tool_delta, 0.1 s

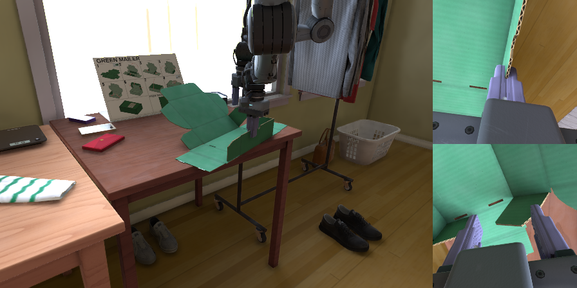R 108 319 1188, -3 100 -4, -64 1 77, 65. L 130 366 975, -1 100 0, 80 1 -60, 3. Base. Camera 429, 1 39 92, 100 -1 0

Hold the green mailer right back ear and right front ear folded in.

R493519514499495476500 L500500501499501500497 B500500500
